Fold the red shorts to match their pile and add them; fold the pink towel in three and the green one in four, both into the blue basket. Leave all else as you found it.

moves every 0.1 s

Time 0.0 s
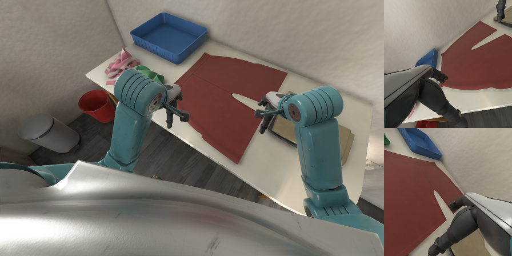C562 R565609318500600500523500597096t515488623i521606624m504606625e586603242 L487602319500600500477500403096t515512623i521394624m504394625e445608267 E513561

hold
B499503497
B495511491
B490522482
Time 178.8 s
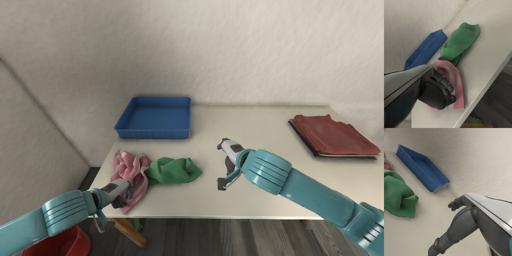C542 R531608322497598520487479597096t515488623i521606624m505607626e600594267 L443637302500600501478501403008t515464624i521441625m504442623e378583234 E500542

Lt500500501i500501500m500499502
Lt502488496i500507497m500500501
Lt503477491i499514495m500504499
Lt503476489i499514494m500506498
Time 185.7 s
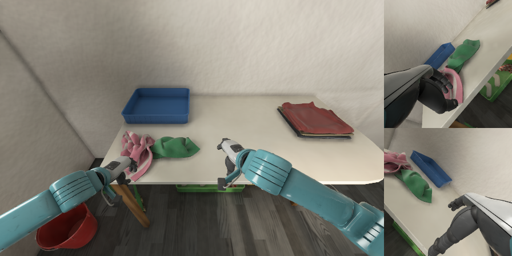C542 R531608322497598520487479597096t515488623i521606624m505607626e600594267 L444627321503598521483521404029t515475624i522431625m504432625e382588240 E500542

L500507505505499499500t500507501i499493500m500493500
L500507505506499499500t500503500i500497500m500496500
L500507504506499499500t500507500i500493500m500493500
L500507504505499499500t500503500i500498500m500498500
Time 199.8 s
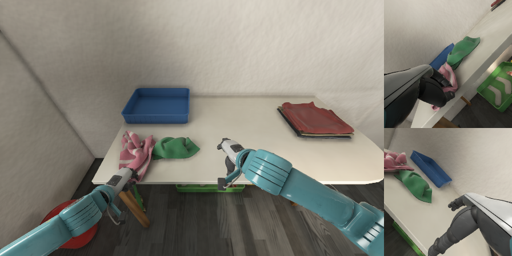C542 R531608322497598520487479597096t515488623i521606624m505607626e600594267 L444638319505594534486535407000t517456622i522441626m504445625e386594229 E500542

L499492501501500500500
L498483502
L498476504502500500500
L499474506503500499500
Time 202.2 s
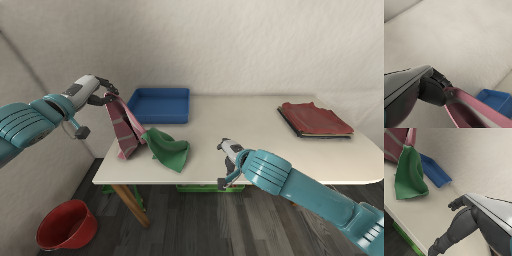C542 R531608322497598520487479597096t515488623i521606624m505607626e600594267 L438561352520567572482574436000t518455622i522441626m505446625e377573252 E500542

hold
hold
hold
hold
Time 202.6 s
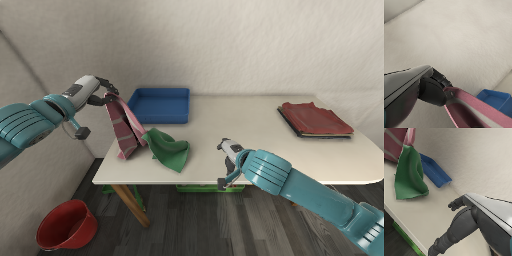C542 R531608322497598520487479597096t515488623i521606624m505607626e600594267 L438561352520567572482575436000t518455622i522441626m505446625e377573252 E500542

hold
hold
hold
hold
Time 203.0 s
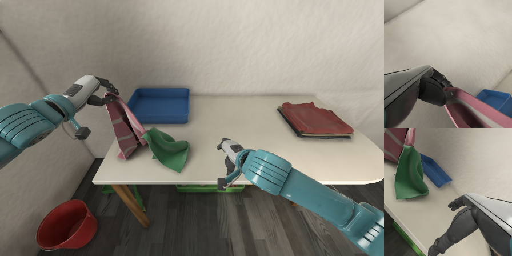C542 R531608322497598520487479597096t515488623i521606624m505607626e600594267 L438561352520567572482575436000t518455622i522441626m505446625e377573252 E500542

hold
hold
hold
hold
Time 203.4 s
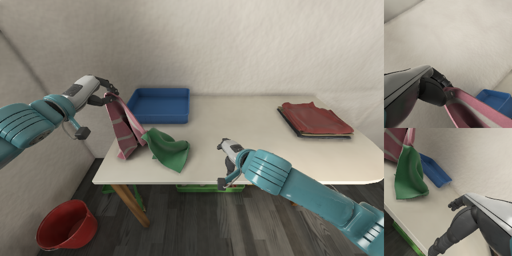C542 R531608322497598520487479597096t515488623i521606624m505607626e600594267 L438561352520567572482575436000t518455622i522441626m505446625e377573252 E500542

hold
hold
hold
hold
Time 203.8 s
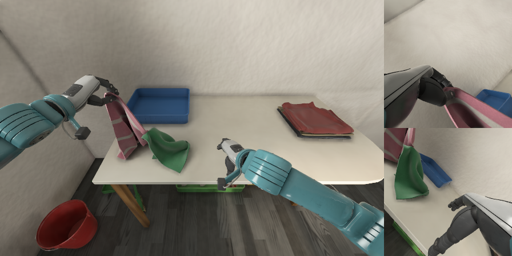C542 R531608322497598520487479597096t515488623i521606624m505607626e600594267 L438561352520567572482575436000t518455622i522441626m505446625e377573252 E500542

hold
hold
hold
hold
hold
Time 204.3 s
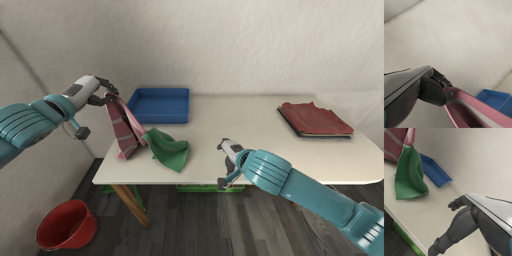C542 R531608322497598520487479597096t515488623i521606624m505607626e600594267 L438561352520567572482575436000t518455622i522441626m505446625e377573252 E500542

hold
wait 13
R500499500
R500495500e496501496 L500495500e501499500
R500489500e493499492 L500488499e504495500
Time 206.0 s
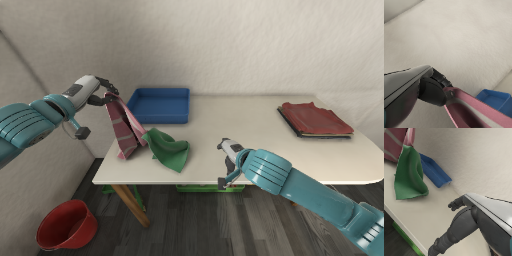C542 R531608322497598520487479597096t515488623i521606624m505607626e600595267 L438561353520567572482575436000t518455622i522441626m505446625e377573252 E500542

R500483499e491493489 L500482498e505490499
R500477499e491488490 L500477499e506486499
R500473500e490485492 L500472500e506483501
R500472500e491484493 L499472500e505481501
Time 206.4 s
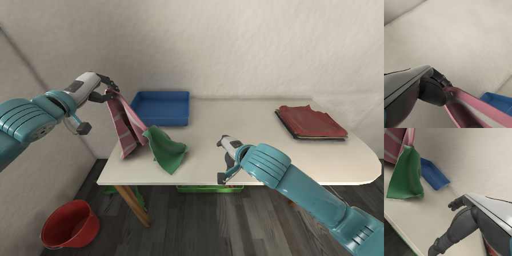C542 R531606325497598520487479597096t515488623i521606624m505607626e596598266 L438560355520567572482575436000t518455622i522441626m505446625e380576255 E500542

R500476500e493483493 L500475500e504481500
R500479500e495483493 L500478500e504482499
R500479500501500500500e495483493 L500480500e504483499
R500479500e495483494 L500480500e504483499
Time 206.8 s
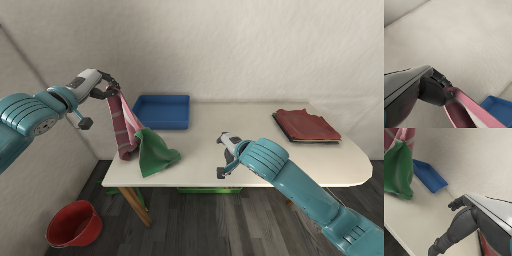C542 R531606328497598521487479597096t515488623i521606624m505607626e593600266 L438559358520567572483575436000t518455622i522441626m505446625e382578258 E500542

R500480500e495483494 L500479500e504482499
R500480500e495482494 L500480500e504482499
R500480500e494482494 L500480500e504482499
R500481500e494483494 L500481500e504482499
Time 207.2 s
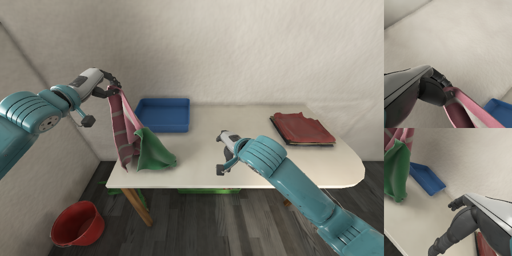C542 R531606330497598521486479597096t515488623i521606624m505607626e591602266 L438559360520567572482575436000t518455622i522441626m505446625e383579260 E500542

R500480500e493483495 L500480500e504483500
R500480500e492484494 L500481500e505484500
R500484500499500500500e492485491 L500484501e505485498
R500491500e493490490 L500490501e505490498
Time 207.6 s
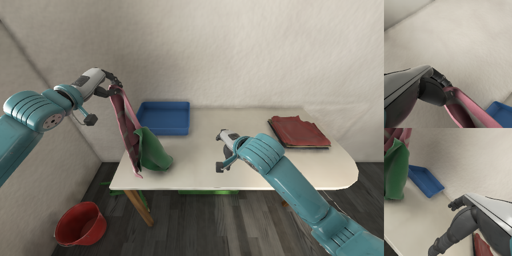C542 R531607332497598521487479597096t515488623i521606624m505607626e588604265 L438560363520567572482574436000t518455622i522441626m505446625e385581261 E500542

Re494498493 Le504497499
hold
hold
L500499500
